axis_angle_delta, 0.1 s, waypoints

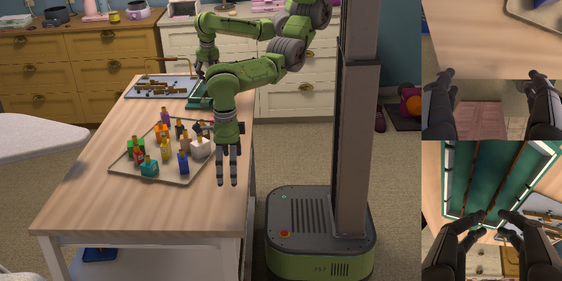R 452 -176 87, 12 -31 -95, 95 32 1, 21, tips 18 -18 147, 18 19 146, -18 18 146, -18 -18 147. L 288 537 94, 0 0 -100, 0 -100 0, 126, tips 18 74 147, 18 -74 147, -18 -74 147, -18 74 147. Base. Camera 136 1559 768, 17 -85 -49, -99 -14 -9

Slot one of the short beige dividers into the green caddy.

right position: 2.4 0.0 -0.2; rotation: 0.06 0.03 1.00 10.0; gripper: 2.1; thumb: 0.0 0.0 0.0; index: 0.0 0.0 -0.1; middle: 0.0 -0.1 0.0; ring: 0.0 0.0 0.0
left position: 0.0 0.0 0.0; rotation: 0.70 -0.71 0.09 0.1
base: 0.1 0.0 0.0
